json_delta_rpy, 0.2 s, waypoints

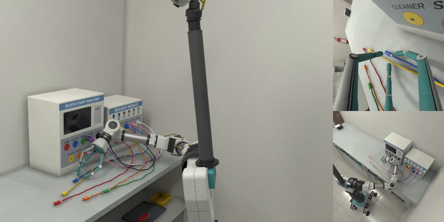R 648 -274 936, 32 72 -62, -25 -57 -79, 40, tips 0 -25 199, 23 15 200, -22 15 199. Base. Camera -2 1280 1660, 15 -96 -23, -98 -17 6

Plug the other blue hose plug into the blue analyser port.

{"arm": {"position": {"x": 0.1, "y": 1.5, "z": 3.0}, "rotation": {"roll": 0.1, "pitch": 0.3, "yaw": 0.7}, "grip": 0.15, "thumb": {"thumb_x": 0.0, "thumb_y": 7.9, "thumb_z": 0.0}, "index": {"index_x": -8.8, "index_y": -6.4, "index_z": -0.1}, "middle": {"middle_x": 6.2, "middle_y": -4.9, "middle_z": 0.0}}, "base": {"forward": -0.3, "left": -0.1, "turn_left": 0.0}}
